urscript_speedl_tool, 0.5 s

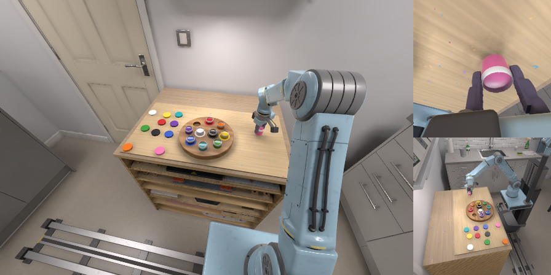R 255 525 544, 0 100 0, 83 -1 56, 38. Base. Camera 583, 0 73 69, 100 0 0

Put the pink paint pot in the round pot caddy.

speedl(in_tool([0.141, -0.143, -0.087, 0.00, 0.00, -0.04]), a=5)
rq_move(155)
set_base([0.000, 0.000, 0.000])
